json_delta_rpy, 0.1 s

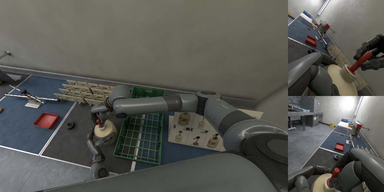R 386 177 1036, -31 23 -92, 46 89 6, 7, tips 17 32 124, 24 56 125, 6 54 124, -13 43 58. L 375 187 951, 87 -45 -21, -46 -89 -1, 96, tips 18 21 118, 28 -99 125, 6 -104 125, -17 -102 121. Base. Head -10 53. Camera 123 -13 1562, 59 -11 -80, -17 -98 0

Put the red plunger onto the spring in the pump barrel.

{"right": {"position": {"x": 0.0, "y": -0.1, "z": -1.5}, "grip": 0.00}, "left": {"grip": 0.95}}
